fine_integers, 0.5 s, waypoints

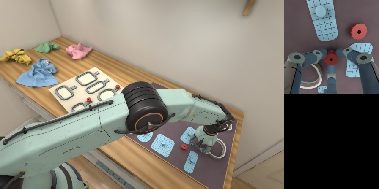R 512 -429 858, 0 0 -100, 67 75 0, 22, tips 0 -19 146, 16 9 146, -17 10 146. Base. Camera 78 -337 1551, 60 34 -72, 53 -85 4
51203,-42859,85804,-11195,-29349,-16,2155,0,-1863,14589,1573,883,14614,-1703,980,14591,0,0,0

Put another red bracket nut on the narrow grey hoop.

52410,-35748,92907,-7662,-30448,31,637,0,-1030,14223,536,335,14090,-676,377,14067,-3,-28,0
